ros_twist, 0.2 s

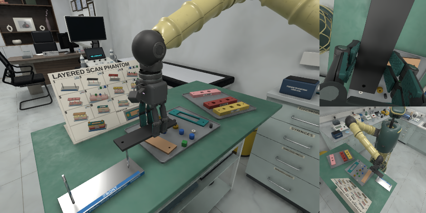R 661 24 147, 1 -2 -100, 95 -32 1, 56. Camera 404 385 431, 48 -75 -44, -85 -53 -2

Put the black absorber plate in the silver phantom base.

twist: {linear: {x: 0.016, y: 0.280, z: -0.003}, angular: {x: 0.00, y: 0.04, z: 0.11}}
gripper: {position: 0.043}
